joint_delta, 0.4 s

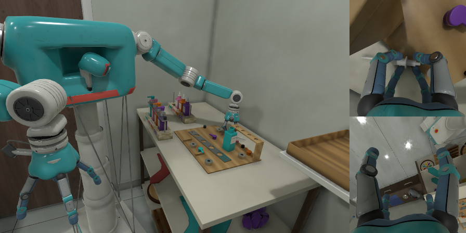R joints 68 46 -69 92 -100 86 148, 485 -202 214, 0 0 -100, 0 100 0, 126, tips 0 -73 123, 72 0 123, 0 72 123, -72 0 123. L joints 16 53 0 41 61 -77 38, 345 675 27, 3 -12 -99, -28 -95 10, 31, tips 0 23 122, 22 0 123, 0 -21 123, -22 0 123. Torso joints 581. Base. Camera 867 -232 542, -68 62 -40, 66 75 4

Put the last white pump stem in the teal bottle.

Rt500500500i500500500m500500500r500500500 L500500500500500500500489t500496500i495500500m500507500r506500500 B500500500
